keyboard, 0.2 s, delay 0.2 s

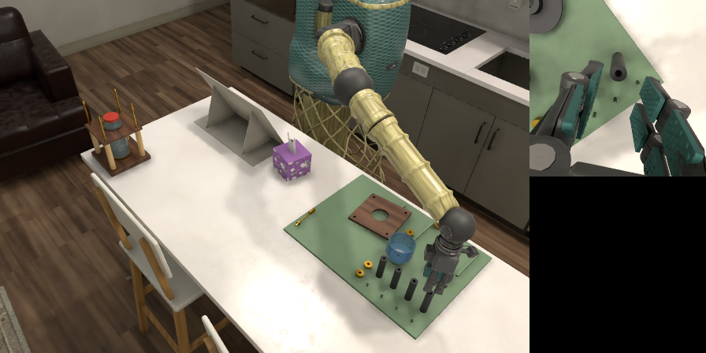R 485 1088 759, 0 100 -1, -25 -1 -97, 40. Base. Camera 1250, 0 67 74, 100 -1 0

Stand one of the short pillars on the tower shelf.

> d2 f11 s1
